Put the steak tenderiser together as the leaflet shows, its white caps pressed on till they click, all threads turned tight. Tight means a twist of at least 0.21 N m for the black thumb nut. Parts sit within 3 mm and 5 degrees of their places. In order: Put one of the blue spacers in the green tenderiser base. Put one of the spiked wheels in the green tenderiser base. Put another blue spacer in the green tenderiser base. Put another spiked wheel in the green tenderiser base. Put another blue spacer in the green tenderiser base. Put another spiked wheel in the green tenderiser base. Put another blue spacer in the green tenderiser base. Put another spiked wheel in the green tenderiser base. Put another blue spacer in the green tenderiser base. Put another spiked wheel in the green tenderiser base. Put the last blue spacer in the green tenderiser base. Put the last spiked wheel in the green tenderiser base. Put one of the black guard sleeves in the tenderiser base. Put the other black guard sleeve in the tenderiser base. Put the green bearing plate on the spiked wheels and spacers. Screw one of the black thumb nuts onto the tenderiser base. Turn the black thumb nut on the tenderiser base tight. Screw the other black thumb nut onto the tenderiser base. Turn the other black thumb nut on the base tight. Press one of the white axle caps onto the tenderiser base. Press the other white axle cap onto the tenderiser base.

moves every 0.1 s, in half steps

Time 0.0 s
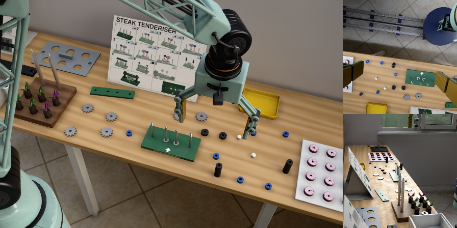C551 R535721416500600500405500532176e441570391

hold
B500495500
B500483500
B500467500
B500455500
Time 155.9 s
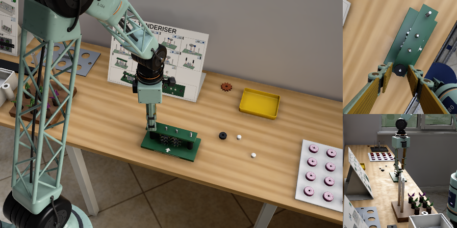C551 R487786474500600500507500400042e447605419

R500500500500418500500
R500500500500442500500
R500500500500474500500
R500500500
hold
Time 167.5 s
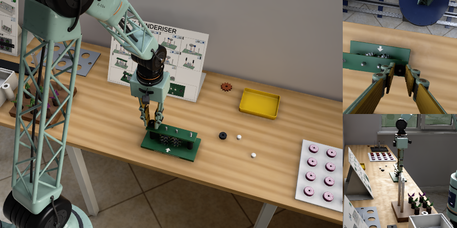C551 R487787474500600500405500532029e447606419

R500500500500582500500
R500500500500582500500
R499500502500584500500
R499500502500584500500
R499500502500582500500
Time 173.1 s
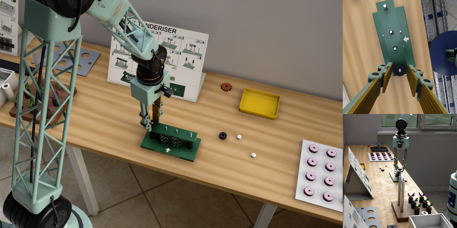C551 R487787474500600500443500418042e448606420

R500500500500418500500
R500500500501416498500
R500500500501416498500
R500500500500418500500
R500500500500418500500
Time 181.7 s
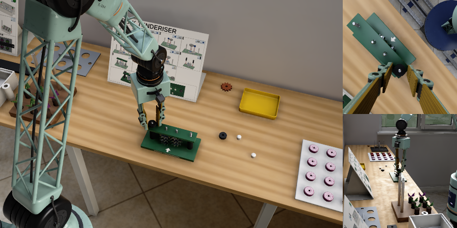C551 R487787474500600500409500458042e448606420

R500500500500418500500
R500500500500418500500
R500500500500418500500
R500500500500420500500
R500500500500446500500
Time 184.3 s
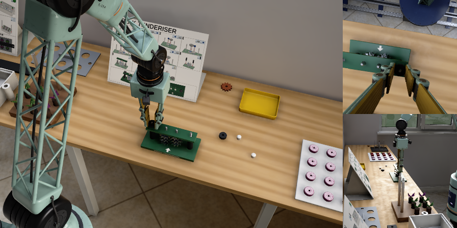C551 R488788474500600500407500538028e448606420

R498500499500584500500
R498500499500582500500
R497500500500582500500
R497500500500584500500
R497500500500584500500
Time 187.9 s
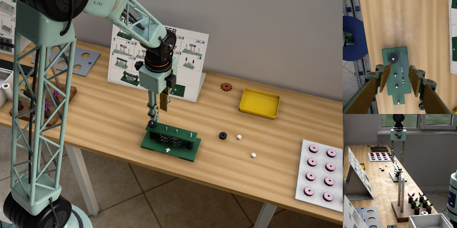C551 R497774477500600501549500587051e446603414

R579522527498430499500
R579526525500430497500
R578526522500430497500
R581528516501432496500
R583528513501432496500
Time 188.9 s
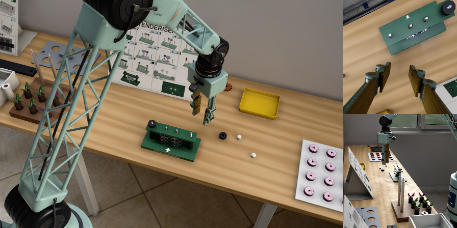C551 R538787481498600500433499574051e476619426

R582530480501430496500
R578534482501432496500
R571542484501440496500
R558550487501450496500
R539550491501466496500
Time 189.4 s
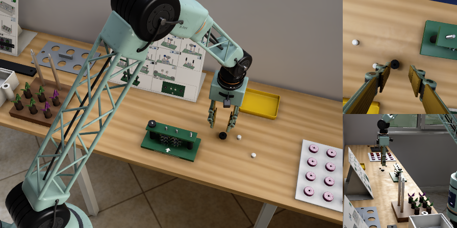C551 R556797477498600500404498527051e491628428

R519542496500484497500
R505526497498494496500
hold
hold
hold
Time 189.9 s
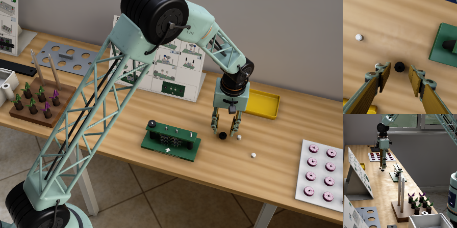C551 R559802476500600500402500519051e494631429

R500520500
R502538501
R502544501
R500532500
R500516500
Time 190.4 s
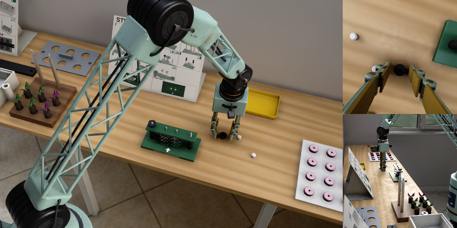C551 R559810476500600499402500519051e498635432

hold
hold
hold
R500500500501500498467
hold
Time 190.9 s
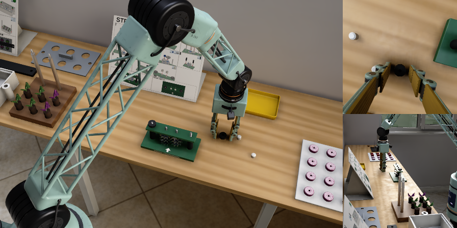C551 R559811476500600500402500519051e498635432

hold
hold
hold
hold
hold
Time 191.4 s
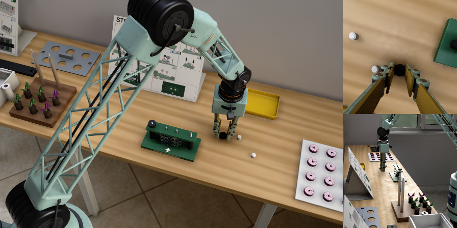C551 R559811476501600500402501519029e498634432

hold
hold
hold
R500474500
R498444499500494500500
R488414495499478502500
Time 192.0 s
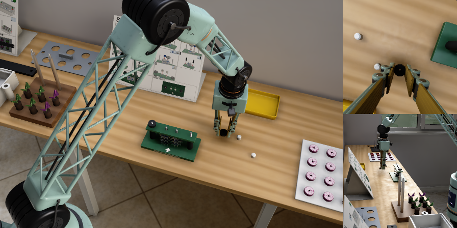C551 R558803476501600501401501516029e495632430

R479410490499460502500
R468422486499444502500
R465442483499434502500
R462464483497430503500
R460472482497430503500
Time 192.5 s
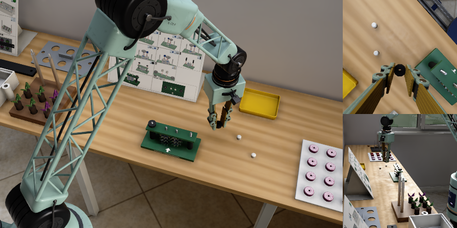C551 R550787472501600500407501463029e482620422

R460480482499430502500
R460484482499428502500
R460484482499428502500
R462484483497430503500
R460484482497430503500
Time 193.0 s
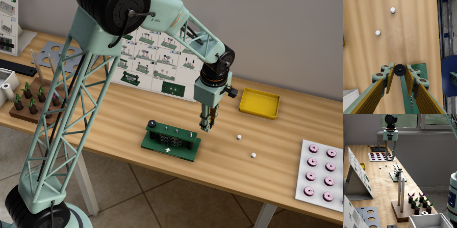C551 R541783468501600500443501418029e474614417

R462486483500430503500
R460488482500430503500
R461486481499430502500
R460490482499430502500
R462490483499430502500
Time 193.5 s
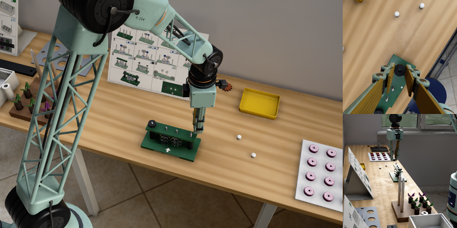C551 R530779463501600500504500400029e466609413

R466502484499436502500
R472510487499448502500
R484510491499470502500
R494504498
hold
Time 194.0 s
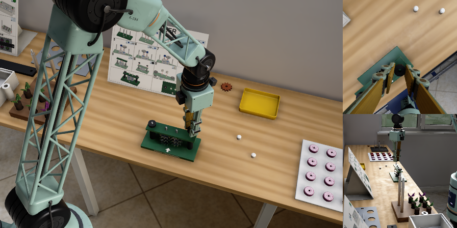C551 R524780461500600500541500409029e463608411

hold
R500508500
R499516502
R499522502
R500520500
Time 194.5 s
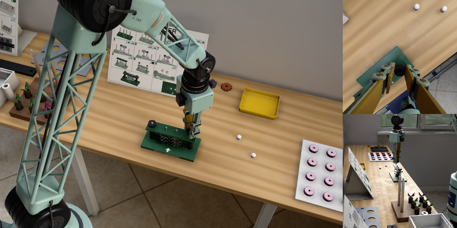C551 R524784461500600499540499408029e465609413

R500520500
R500518500
R500512500
hold
hold
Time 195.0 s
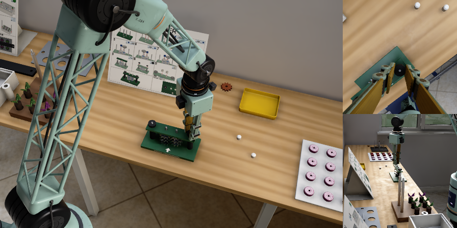C551 R524786461500600500540500408029e467610414

R500504500502534501500
R500504500500568500500
R500504500500584500500
R500504500500586500500
R500504500500586500500
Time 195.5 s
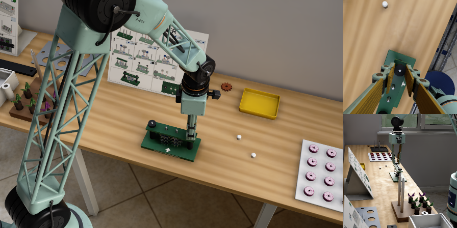C551 R524786461500600500480500402029e467610414

R500504500500586500500
R500504500500584500500
R500504500500584500500
R500504500501586498500
R500504500500586500500
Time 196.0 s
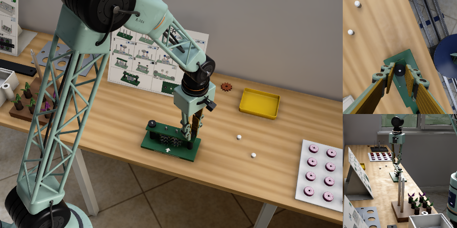C551 R524786461500600500422500437029e467610414

R500504500500584500500
R500504500500586500500
R500504500500586500500
R500504500500586500500
R500504500500586500500
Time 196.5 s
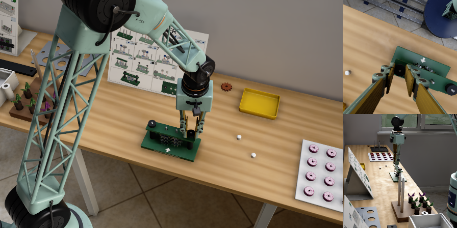C551 R524786461500600500401500517029e467610414

R500504500500586500500
R500504500500584500500
R500504500500584500500
R500504500500586500500
R500504500500586500500
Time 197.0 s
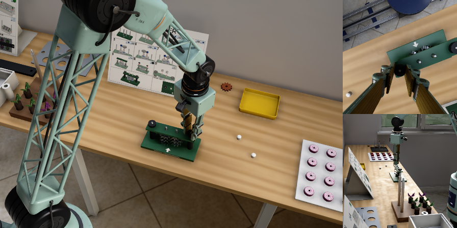C551 R524786461500600500441500580029e467610414

R500504500500586500500
R500504500500586500500
R500504500500586500500
R500504500500586500500
R500504500500586500500
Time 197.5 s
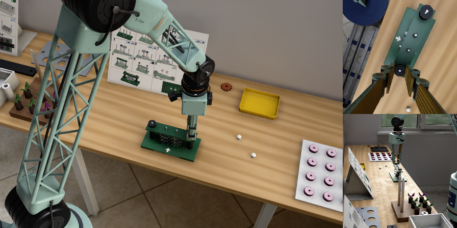C551 R524787461500600500513500599029e467610414

R500504500500584500500
R500504500500584500500
R500504500500586500500
R500504500500586500500
R500504500500586500500
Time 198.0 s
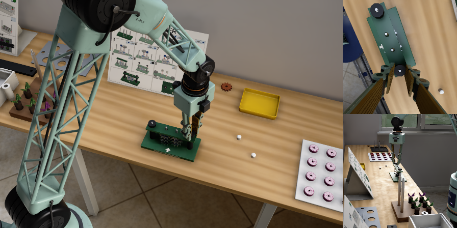C551 R524787461500600500578500562029e467610414

R500504500500586500500
R500504500500586500500
R500504500500584500500
R500504500500584500500
R500504500500586500500
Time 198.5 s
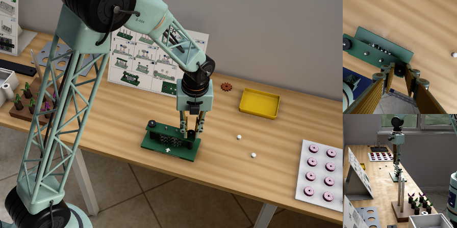C551 R524787461500600500600500491029e467610415

R500504500500586500500
R500504500500586500500
R500504500500568500500
R500504500500534500500
hold
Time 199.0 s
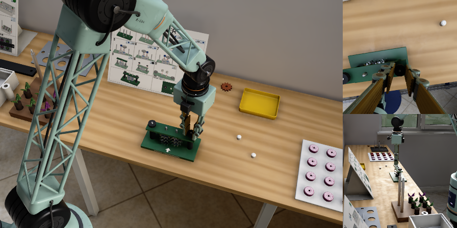C551 R524787461500600500581500441029e467610415

hold
R500500500
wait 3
R500502500500500500513
R499504502500494500500
R499504502500464500500
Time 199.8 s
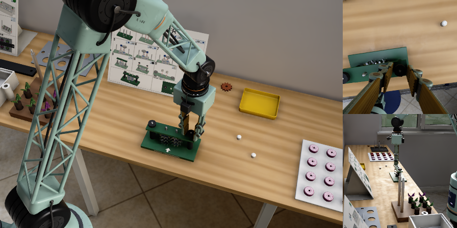C551 R524787461500600500583500445042e467610415

R499500502500434500500
R500498500500418500500
R500500500500414500500
R500500500500414500500
R500500500500414500500
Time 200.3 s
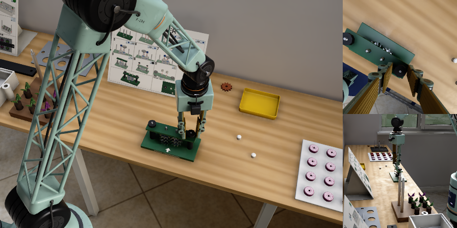C551 R524787461500600500599500516042e467610415

R500500500500416500500
R501500498500416500500
R500500500500418500500
R500500500500418500500
R500500500500418500500
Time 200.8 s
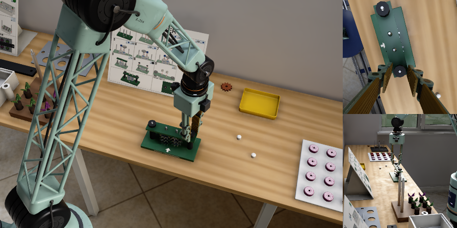C551 R524787461500600500566500575042e467610415

R500500500500418500500
R500500500500418500500
R500500500500418500500
R500500500500418500500
R500500500500416500500
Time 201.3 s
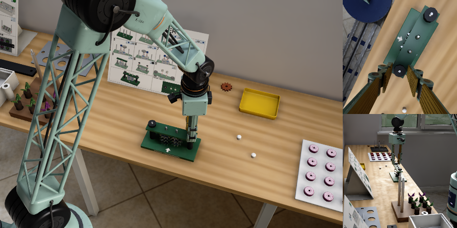C551 R524787461500600500490500600042e467610414

R500500500500416500500
R500500500500418500500
R500500500500418500500
R500500500500418500500
R500500500500418500500
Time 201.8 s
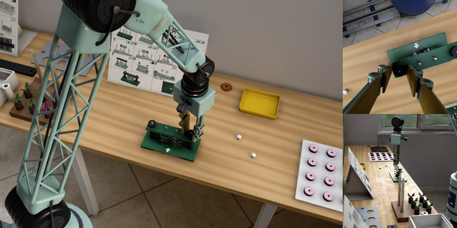C551 R524787461500600501424500565042e467610414

R500500500500418500500
R500500500498418499500
R500500500500416500500
R500500500500416500500
R501500498500418500500
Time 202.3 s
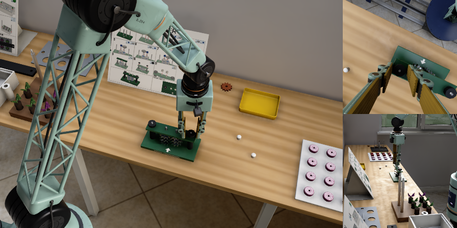C551 R524787461500600500400500495042e467610414

R500500500500418500500
R500500500500418500500
R500500500500418500500
R500500500500418500500
R500500500500416500500
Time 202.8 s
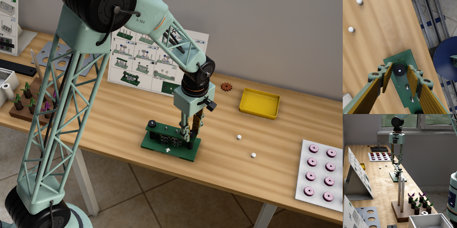C551 R524787461500600500430500428042e467610414

R500500500500418500500
R500500500500418500500
R500500500500416500500
R500500500500416500500
R500500500500420500500
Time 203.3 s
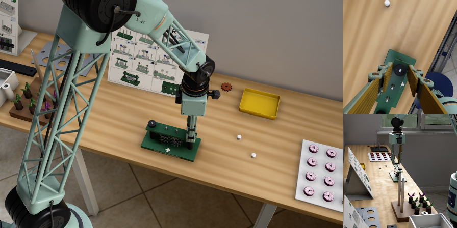C551 R524787461500600500499500400042e467610415

R500500500500446500500
R500500500500478500500
hold
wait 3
R500500500500500500460
R500500500500500500460
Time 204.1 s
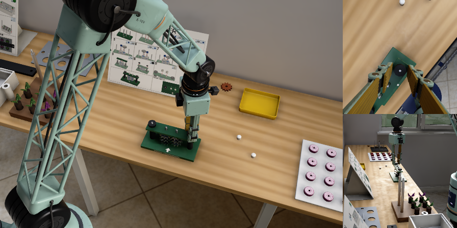C551 R524787461500600500516500401042e467610415

R500500500500500500460
hold
R500500500500500500469
hold
R500500500500516500500
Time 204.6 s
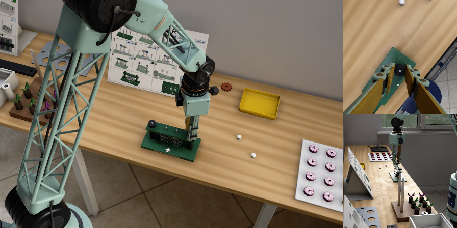C551 R524787461500600500515500401028e467610415

R500500500500548500500
R500500500500574500500
R500500500500584500500
R500500500500584500500
R500500500500584500500
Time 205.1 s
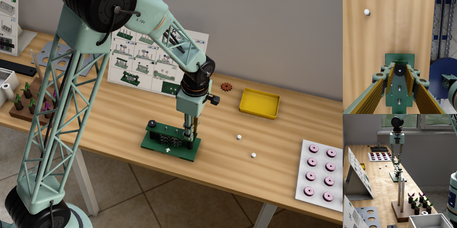C551 R524787461500600500450500414028e467610415

R500500500500584500500
R500500500500582500500
R500500500500582500500
R500500500500584500500
R498500499500582500500
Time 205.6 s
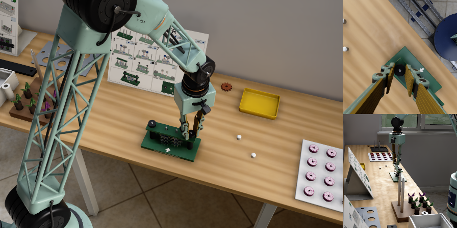C551 R524787461500600500404500472028e467610415

R498500499500582500500
R498500499500584500500
R498500499500584500500
R498500499500582500500
R498500499500582500500
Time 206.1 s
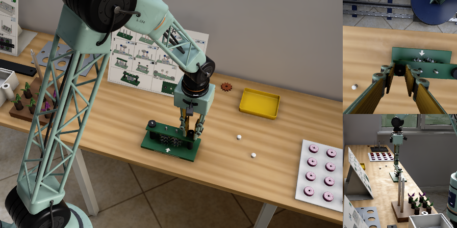C551 R524787461500600501411500545028e467610414

R498500499500582500500
R497500500500582500500
R497500500500582500500
R497500500500584500500
R497500500500584500500
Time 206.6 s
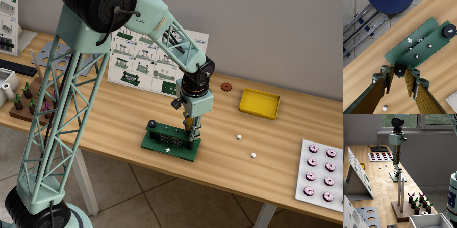C551 R525787461500600500466500594028e467610415

R497500500500582500500
R497500500500582500500
R497500500500582500500
R497500500500584500500
R496500502500584500500
